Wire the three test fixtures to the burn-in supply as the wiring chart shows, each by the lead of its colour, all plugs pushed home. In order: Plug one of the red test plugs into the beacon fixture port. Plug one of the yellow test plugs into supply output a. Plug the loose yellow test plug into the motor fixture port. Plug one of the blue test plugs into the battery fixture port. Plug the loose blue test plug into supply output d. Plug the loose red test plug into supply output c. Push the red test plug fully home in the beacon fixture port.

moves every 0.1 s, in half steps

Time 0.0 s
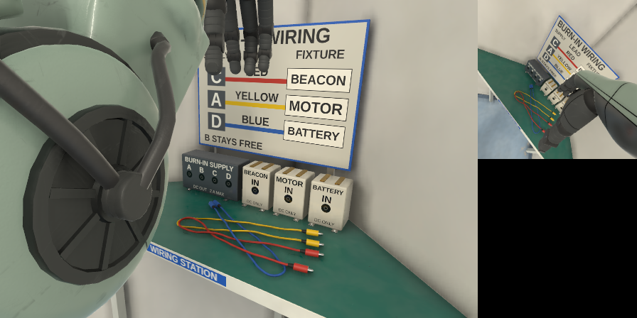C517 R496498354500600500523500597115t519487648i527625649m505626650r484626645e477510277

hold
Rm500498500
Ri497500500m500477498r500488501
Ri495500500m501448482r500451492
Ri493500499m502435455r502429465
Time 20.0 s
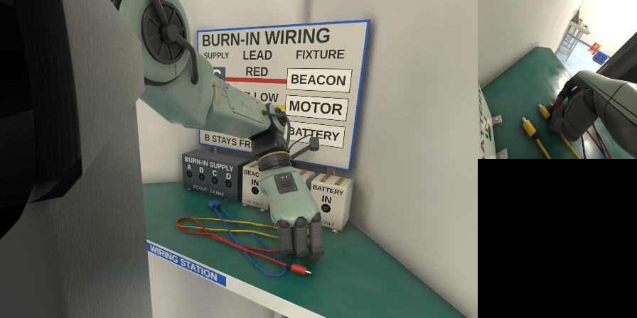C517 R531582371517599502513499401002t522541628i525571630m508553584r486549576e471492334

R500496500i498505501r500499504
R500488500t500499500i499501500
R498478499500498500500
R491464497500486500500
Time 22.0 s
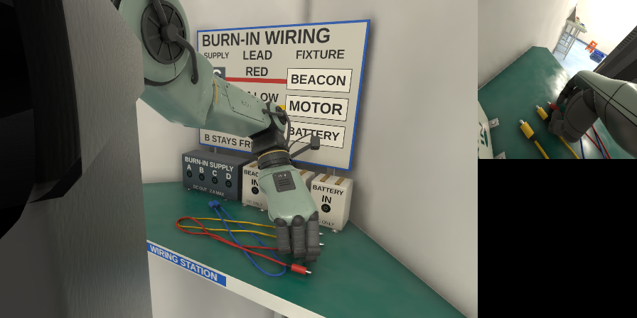C517 R531582371517599501509499400007t522538628i524575631m508552589r486548580e471492334

R500508500
R500504500
hold
hold
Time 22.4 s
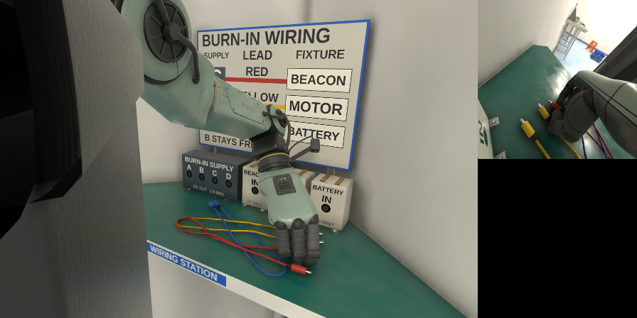C517 R531583371517599501509500400007t522538628i524575631m508552589r486548580e471492335

Rt500503501i500496500
R500504500t501505500i501495500
Ri501495500
Ri501495500
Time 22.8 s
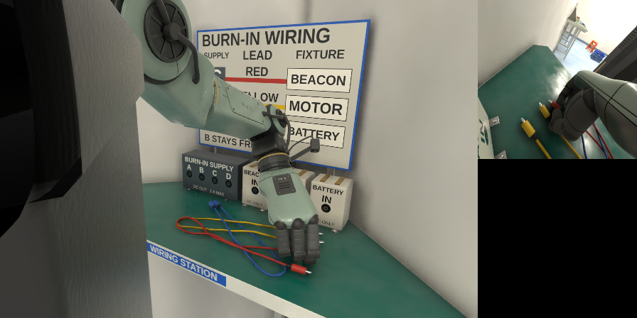C517 R531583371517599501509500400002t522541628i524571631m508552589r486548580e472492335

Rt500502500i500495500
Rt500497500i500495500
Rt501506497i501492496m500500499r500500498
Rt502516492i503484491m500500496r500500496
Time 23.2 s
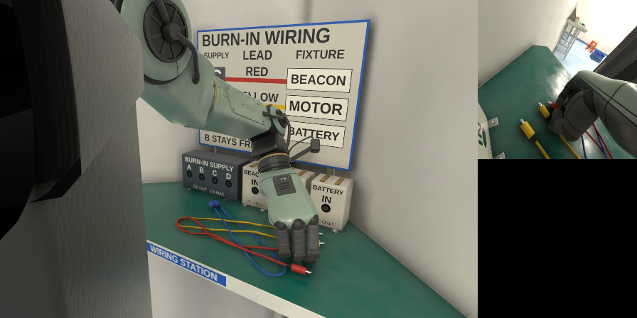C517 R531583371517599501509500400000t522540628i525568631m508552589r486548579e471492335

Rt503524487i505479486
Rm500500496r500500496
R500498500t504522488m500500496r500500497
R498496499i504480487m500500496r500500497
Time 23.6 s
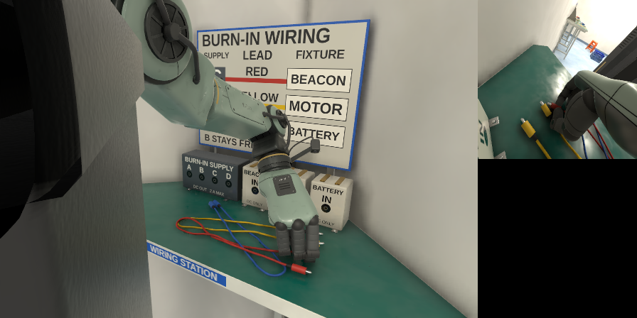C517 R531583371517599501509500400000t521543627i525566630m508552584r486548574e472492335

R498488499t504521489i504481488m500500496r500501497
R500480500t503517492i503484491m500500496r500501497
R500474500t503513494i502488493m500500496r500501497
R500470500t503510496i502490495m500500497r500501497
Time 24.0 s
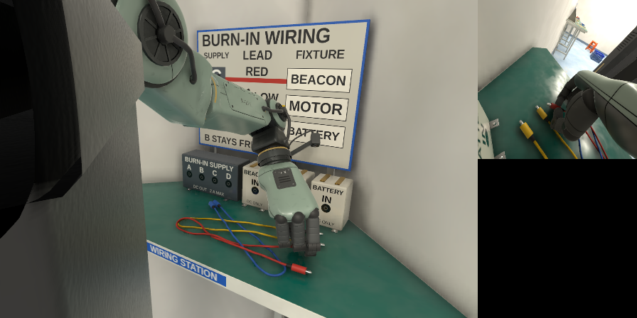C517 R531579371517599501509500400000t520544628i525566630m508552579r486549571e470492333

R500472500m500501497r500501497
R500478500t503512495i502489494
R500488500m500501498r500501498
Rt503511495i501490494m500501499r500502499
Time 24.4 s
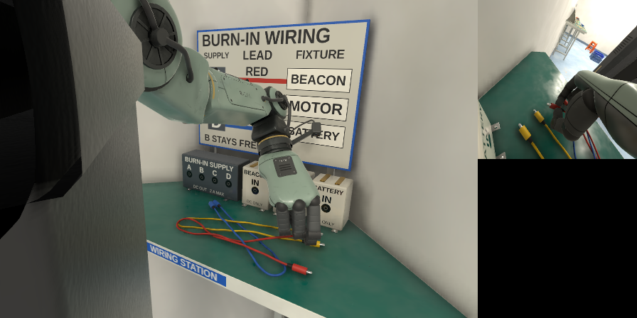C517 R530574371517599501509500400000t521543628i525566631m508553576r486550568e469493331

hold
hold
R487482512502490501500
R469466527504478501500
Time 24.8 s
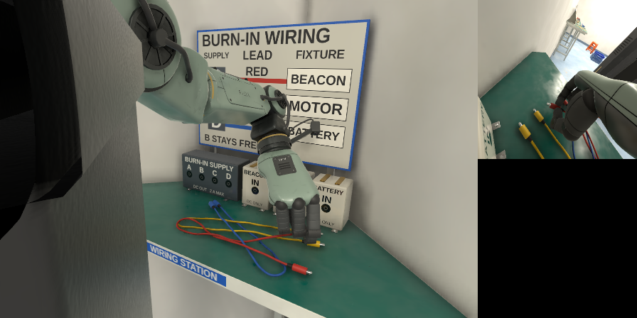C517 R530572372516599502512500401000t521543628i525566631m508554575r486552567e468494330

R448466545506462502500t503512494i502489493
R432472559507450505500t503514493i503486492
R425484567508446507500t503517491i503484490
R424500569507444509500t504519490i504483489
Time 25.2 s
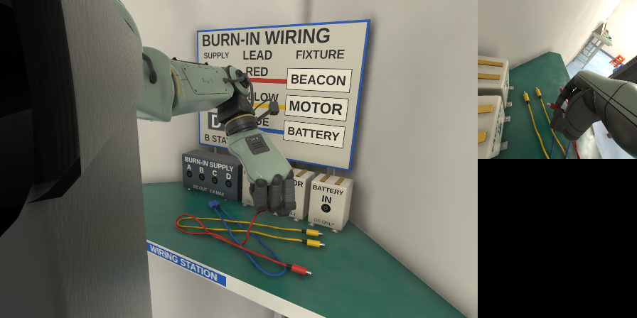C517 R516566384511599512545506411000t521543628i525566631m508554575r486552567e460496325

R426516569507444509500t504521488i504481487
R430524566507448509500t505523487i505479485
R444526550506460508500
R465524532502474505500
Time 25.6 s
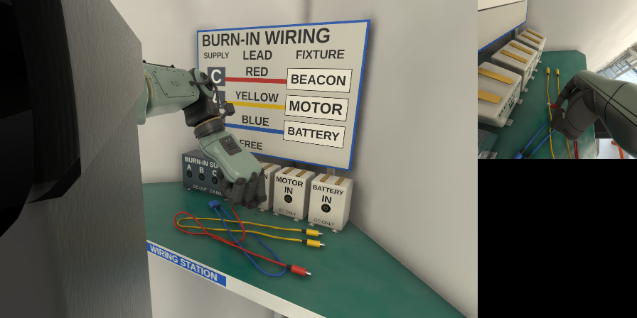C517 R501571398500598517574512433000t521544628i525566631m508554575r486552567e456497323

R484514515503486503500
hold
Rt504521488i504480486
Rt503517491i503483490m500500499r500500499
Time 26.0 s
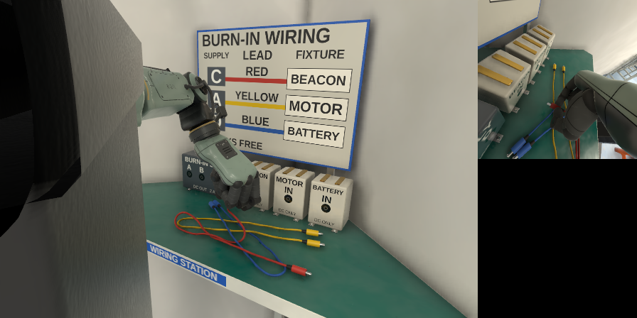C517 R499572400497598518578514438000t521544628i525566631m508554575r486552567e455497323

R501502503t503512493i503487492m500501498r500501498
R512502519501498498500t502510495i501490494m500501499r500500499
R523500538503496499500
R528500546t503512494i502489493m500499501r500500501
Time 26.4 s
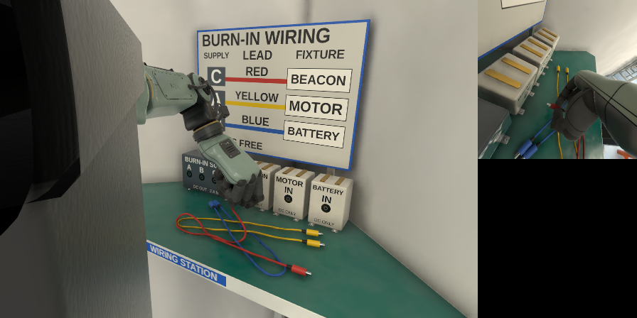C517 R501573404497598519579514440000t521543628i525566631m508555574r486552566e456496326

R530500547m500499502r500500501
R523500536t503514493i503486492
R515498522t504516491i504484490
R510498514t503516492
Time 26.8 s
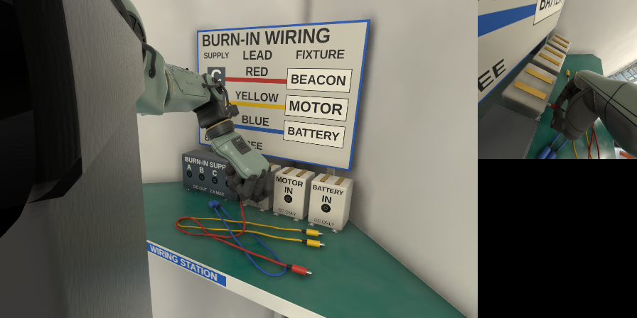C517 R506573412497598519579514440000t521544628i525566631m508554576r486552567e459493335

R507498511t503511494i502489493m500500499
R504500508t502510495i502490494
R502500505501498498500t503510495
hold
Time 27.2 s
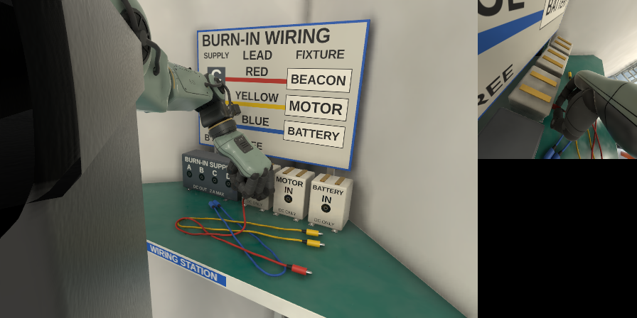C517 R507573414498598519579514440000t521543628i525567631m508554575r486552567e460493337

R499498502500500500500t503513494i503487493m500500501
Rt503515492i503485491
R501500503t504518490i503482488
R502500507t504520488i500480486
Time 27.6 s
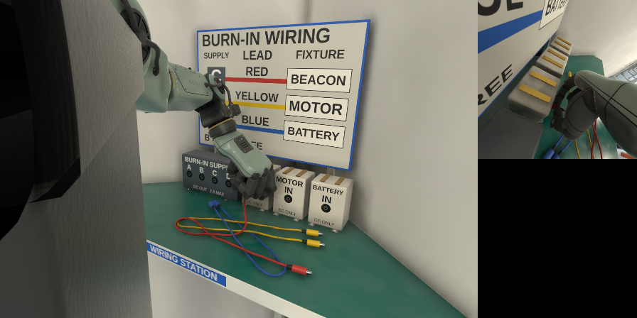C517 R507573414498598519579514440000t521544628i527566631m508554576r486552567e460493337

R504500508t505522487i503478485
R506500508
R507498511
R509500512
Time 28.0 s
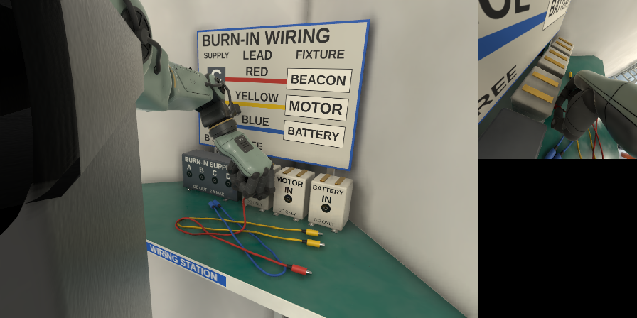C517 R508573415498598519579514440000t520544628i525567631m508554576r486552567e460492338

R509500512
R508498513
hold
hold
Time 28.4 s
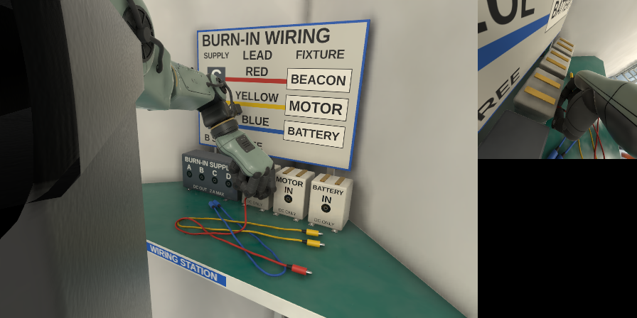C517 R508573415498598519579514440000t519544628i525567631m508554576r486552567e461492339

hold
R501498503
R496498499
R497500497
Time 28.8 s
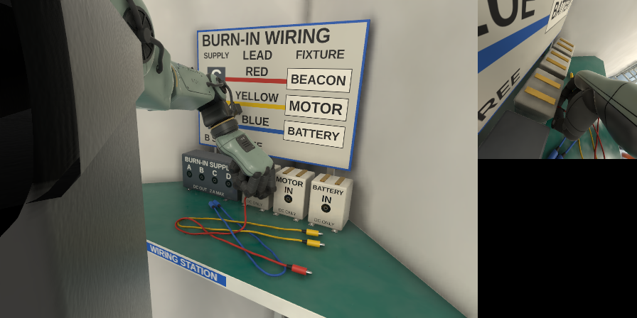C517 R508573416498598520579514440000t520544628i525566631m508554576r486552567e461492339

hold
Rt506518490i504482488m500500499
Rt505514492i503485490m500501498r500500499
Rt503509495i502490494
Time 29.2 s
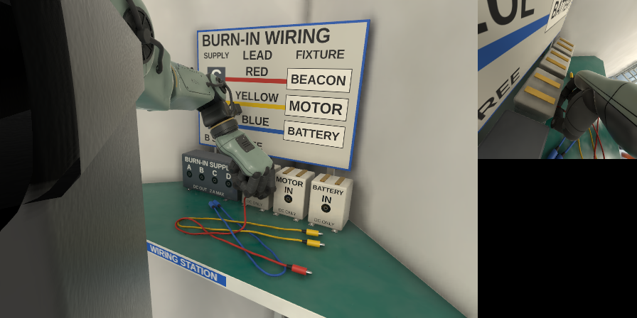C517 R508573415498598519579514440000t520544628i525566631m508554575r486552567e461492339

R500500500t500503498i500496498m500500501
R501500503t499500500i499500500r500500501
Ri500501500r500500501
Rt500499500
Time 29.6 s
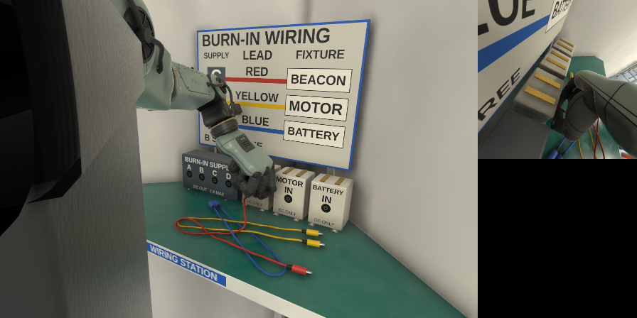C517 R508573416498598519579514440000t520542628i524568631m508554576r486552567e461492339

R498500499i500501500
R498496495t500497500i499502500
R494488487t501493500i499508499m500499504r500498504
R488480479t502493500i499509499m500498508r500498506
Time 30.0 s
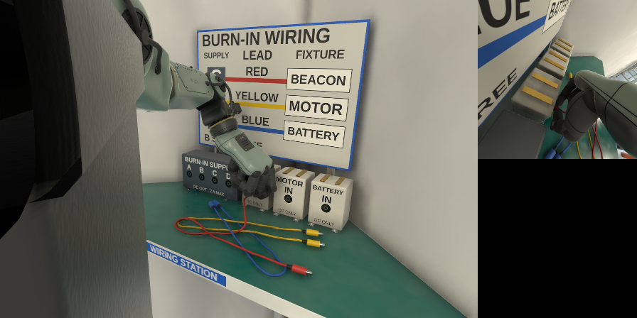C517 R508571414498598519579514440004t520540628i524571631m508554576r486552567e460493337

R482472466t502496500i499506499m500498509r500499506
R481470451500504500500m500499508r500499507
R501472437499524497500m500500506r500499506
R531480426496546494500r500498505
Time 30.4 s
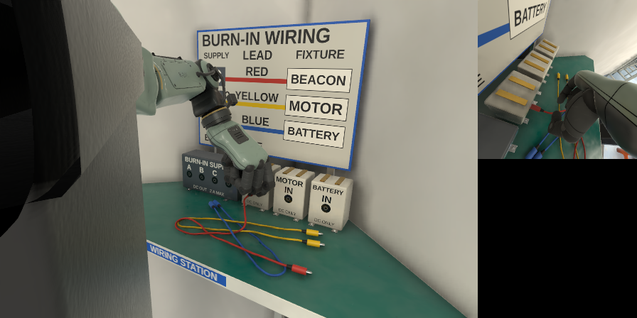C517 R505565404500598520574513434010t522536628i523577630m508552587r486550576e457496327

R560496422493564491500r500499503
R575510421490576492500m500500501r500499502
R578522430489574494500
R577532438489570494500
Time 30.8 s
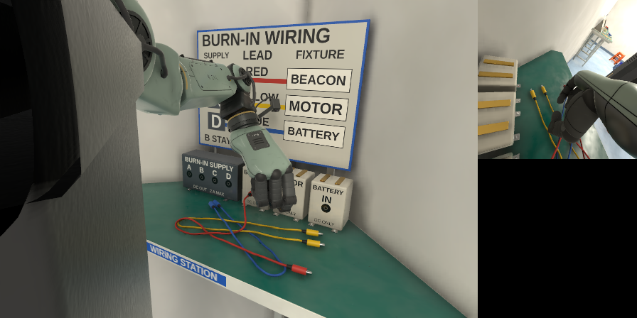C517 R521567387513599510532506406010t522536628i523577630m508552589r486548579e464494332

R561532449489556494500
R541528464492538497500
R522518480496520499500
R507506492498508499500
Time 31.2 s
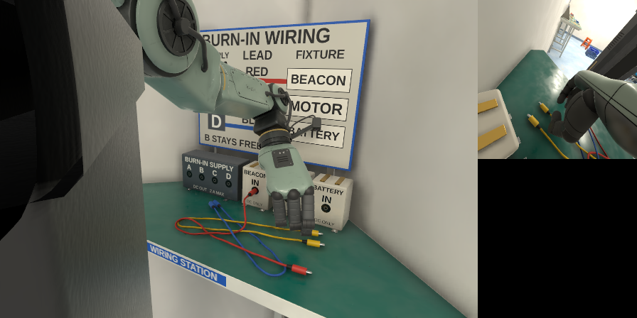C517 R531573378517599500502500400010t522536628i523577630m508552589r486548580e473490339

hold
hold
R513506500
R525516501
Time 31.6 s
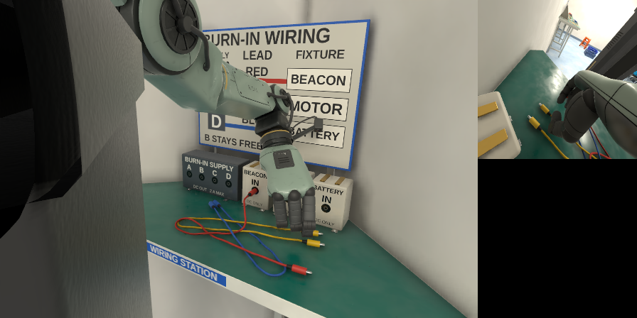C517 R532574378518598500501500400010t522536628i523577630m508552589r486548580e474489340

R523524500
R515528499500498500500
R506528500
R500522500
